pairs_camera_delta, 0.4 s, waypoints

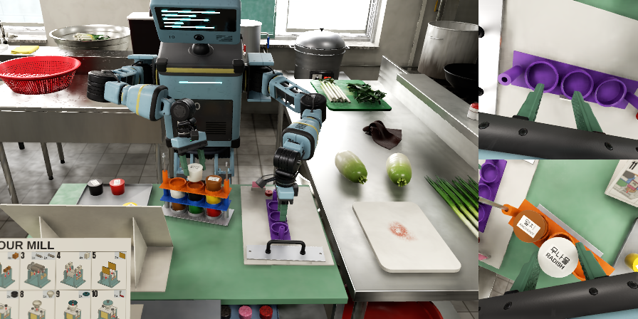R -153 34 1402, 15 95 26, -80 28 -54, 55. L 146 183 1403, -3 88 48, -4 -48 88, 46. Base. Camera 1733, 3 -88 -47

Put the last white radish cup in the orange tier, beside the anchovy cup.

R: position x=+4 y=+2 z=+4 rotation rx=-0.3 ry=-1.5 rz=-0.7 grip=-6 | L: position x=+0 y=+0 z=+0 | base forward=+0 left=+0 turn_left=+0.0
